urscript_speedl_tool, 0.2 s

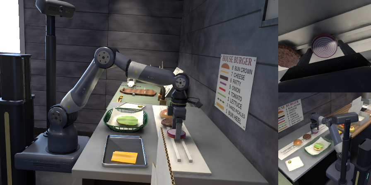R 183 355 953, 0 100 -1, -1 -1 -100, 91. Base. Camera 391, 1 19 98, 100 -6 0

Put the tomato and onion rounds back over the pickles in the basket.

speedl(in_tool([-0.049, -0.017, -0.115, 0.00, -0.01, -0.04]), a=5)
rq_move(137)
set_base([0.000, 0.000, 0.00])
